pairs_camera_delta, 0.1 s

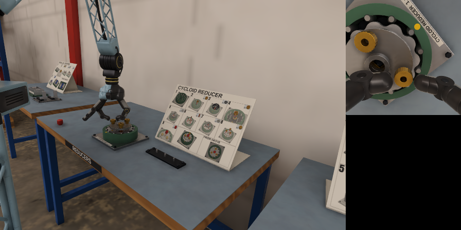R -292 22 1044, -5 96 28, -100 -4 -5, 26, tips 0 -26 158, 30 122 159, 0 24 160, -30 125 157. Camera 432, 5 -96 -29

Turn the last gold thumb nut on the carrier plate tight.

position x=+0 y=+0 z=+0 rotation rx=+2.0 ry=-27.1 rz=-7.9 grip=-8 thumb thumb_x=+0 thumb_y=+4 thumb_z=+0 index index_x=+0 index_y=+2 index_z=-2 middle middle_x=+0 middle_y=-5 middle_z=+0 ring ring_x=+0 ring_y=-1 ring_z=+0
